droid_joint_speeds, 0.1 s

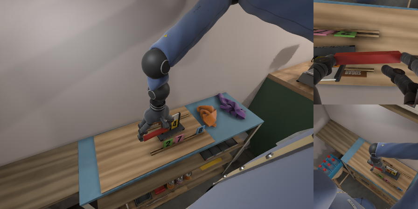R joints 100 13 -115 128 -67 -12 111, 519 40 148, 11 2 -99, -1 100 2, 107, tips 0 -70 176, 15 76 176, -15 44 178. Torso joints 849. Camera 133 195 701, 68 -29 -68, -40 -92 -1

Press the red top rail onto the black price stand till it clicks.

[0.08, 0.13, 0.03, 0.05, -0.01, 0.07, -0.08, 0.38, 0.000, -0.026, 0.001, 0.000, 0.020, 0.000, 0.000, 0.019, -0.001, 0.000]
